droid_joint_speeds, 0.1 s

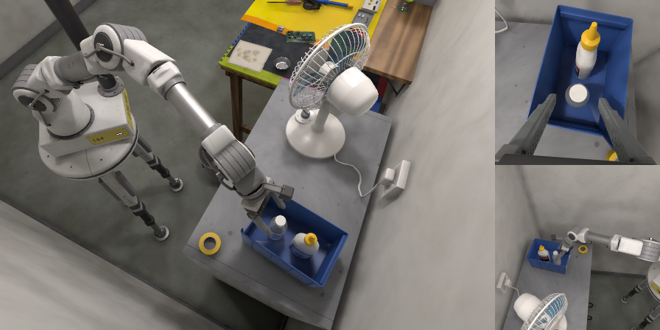R joints -66 56 -47 64 51 51 155, 548 500 131, 32 31 -90, 68 -73 0, 68. Torso joints 314. Camera 702 364 810, -42 16 -89, 33 94 1

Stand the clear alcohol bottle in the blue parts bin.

[-0.11, -0.35, -0.14, 0.03, -0.22, 0.29, 0.11, 0.15, -0.001]
